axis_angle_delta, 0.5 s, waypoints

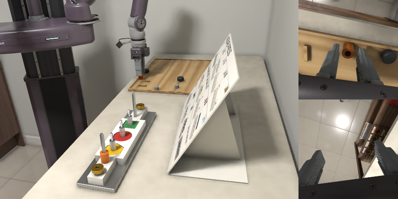R 331 -109 311, 0 0 -100, 0 100 0, 94. L -27 407 45, 0 0 -100, -89 46 0, 34. Base. Camera 1166 206 465, -89 17 -42, 22 97 -6

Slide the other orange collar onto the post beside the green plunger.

right position: 0.0 0.0 0.0
left position: 0.0 0.0 -0.9; rotation: 0.62 0.78 0.06 0.1
base: 0.0 0.0 0.0
